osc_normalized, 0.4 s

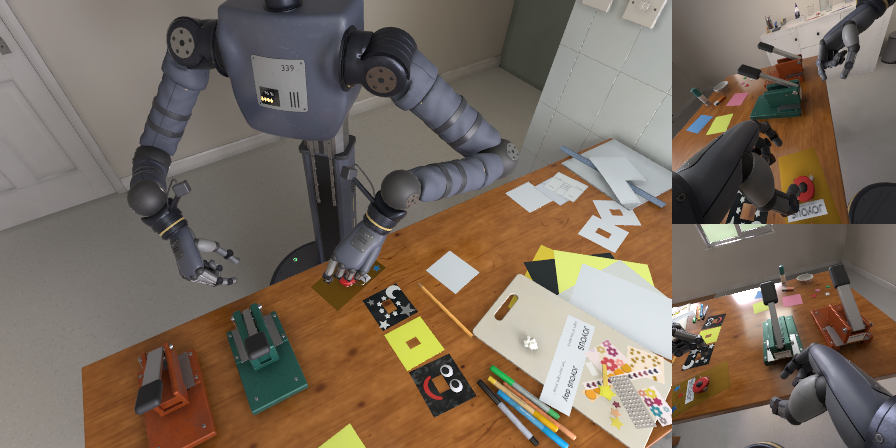R 451 -8 95, -36 59 -72, 92 34 -18, 17, tips 15 25 124, 15 70 126, 7 44 74, -10 40 66, -21 39 59. L 371 208 85, -11 -29 -95, -95 31 2, 41, tips 15 -9 117, 15 -86 118, 7 -43 74, -10 -40 66, -22 -39 60. Camera 819 392 766, -61 -25 -75, -32 95 -6

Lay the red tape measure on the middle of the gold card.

done
